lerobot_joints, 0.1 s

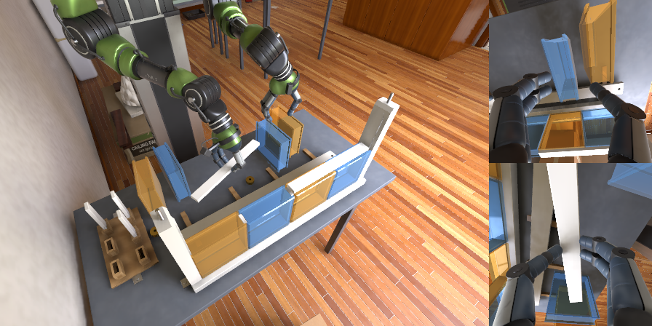R joints -30 3 78 -10 -43 -164, 479 -3 146, -3 -1 -100, -94 -33 3, 24, tips 0 -20 144, 12 21 146, -12 21 146. L joints -9 -6 98 -38 -89 -98, 424 228 207, -5 -3 -100, 27 96 -4, 58, tips 0 38 145, 12 -37 146, -12 -36 146. Torso joints 835. Base. Camera 935 -214 706, -58 34 -74, 53 84 -3
{"right_j1.pos": -30.3, "right_j2.pos": 3.1, "right_j3.pos": 77.6, "right_j4.pos": -10.1, "right_j5.pos": -43.3, "right_j6.pos": -164.0, "right_grip.pos": 19, "right_thumb_x.pos": 0.0, "right_thumb_y.pos": -20.4, "right_thumb_z.pos": 143.8, "right_index_x.pos": 11.5, "right_index_y.pos": 20.9, "right_index_z.pos": 146.0, "right_middle_x.pos": -11.5, "right_middle_y.pos": 20.9, "right_middle_z.pos": 145.9, "left_j1.pos": -9.4, "left_j2.pos": -6.3, "left_j3.pos": 98.0, "left_j4.pos": -37.8, "left_j5.pos": -89.3, "left_j6.pos": -97.9, "left_grip.pos": 46, "left_thumb_x.pos": 0.0, "left_thumb_y.pos": 38.5, "left_thumb_z.pos": 145.3, "left_index_x.pos": 11.5, "left_index_y.pos": -36.5, "left_index_z.pos": 146.3, "left_middle_x.pos": -11.5, "left_middle_y.pos": -36.3, "left_middle_z.pos": 146.3, "t1.pos": 835.2, "forward.pos": 0.0, "left.pos": 0.0, "turn_left.pos": 0.0}

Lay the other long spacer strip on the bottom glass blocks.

{"right_j1.pos": -25.2, "right_j2.pos": 10.3, "right_j3.pos": 74.3, "right_j4.pos": -11.4, "right_j5.pos": -47.7, "right_j6.pos": -161.7, "right_grip.pos": 7, "right_thumb_x.pos": 0.0, "right_thumb_y.pos": -7.4, "right_thumb_z.pos": 138.8, "right_index_x.pos": 11.5, "right_index_y.pos": 8.9, "right_index_z.pos": 142.0, "right_middle_x.pos": -11.5, "right_middle_y.pos": 8.8, "right_middle_z.pos": 141.9, "left_j1.pos": -13.2, "left_j2.pos": -4.7, "left_j3.pos": 93.0, "left_j4.pos": -39.9, "left_j5.pos": -94.6, "left_j6.pos": -83.7, "left_grip.pos": 46, "left_thumb_x.pos": 0.0, "left_thumb_y.pos": 38.4, "left_thumb_z.pos": 145.3, "left_index_x.pos": 11.5, "left_index_y.pos": -36.8, "left_index_z.pos": 146.3, "left_middle_x.pos": -11.5, "left_middle_y.pos": -36.6, "left_middle_z.pos": 146.3, "t1.pos": 835.2, "forward.pos": 0.0, "left.pos": 0.0, "turn_left.pos": 0.0}
